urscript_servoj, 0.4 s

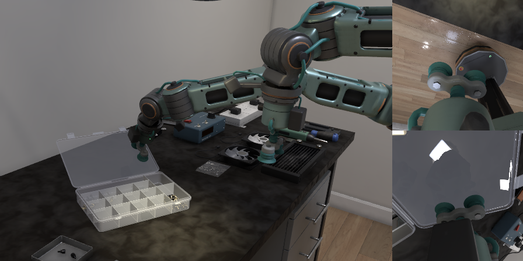R joints 107 8 -3 41 36 -47 -57, 742 -457 807, 16 -45 -88, 27 -83 48, 0. L joints 142 -9 43 71 52 -66 130, 558 20 997, 0 -2 -100, -65 -76 1, 40. Torso joints 489. Camera 873 689 1297, -23 -91 -34, -97 22 7
servoj([1.8750, 0.1331, -0.0525, 0.7105, 0.6256, -0.8165, -0.9962]) # right
rq_move(255) # right
servoj([2.4864, -0.1603, 0.7494, 1.2367, 0.9096, -1.1516, 2.2652]) # left
rq_move(0) # left
set_torso([0.489])

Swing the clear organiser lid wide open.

servoj([1.7358, 0.1776, -0.0792, 0.4356, 0.4884, -1.1024, -0.9604]) # right
servoj([2.4923, -0.1109, 0.7527, 1.2750, 0.9054, -1.1306, 2.2547]) # left
